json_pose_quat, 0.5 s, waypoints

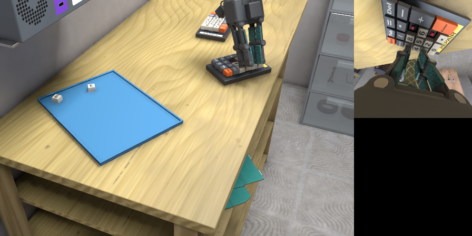R 585 -573 61, -30 35 -89, -76 -65 0, 21. Camera 555 317 539, 19 -77 -61, -97 -25 1
{"arm": {"position": [0.585, -0.573, 0.061], "rotation": [0.100, -0.884, 0.405, 0.214], "gripper": 0.021}}

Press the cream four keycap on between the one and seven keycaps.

{"arm": {"position": [0.583, -0.572, 0.061], "rotation": [0.102, -0.883, 0.404, 0.214]}}
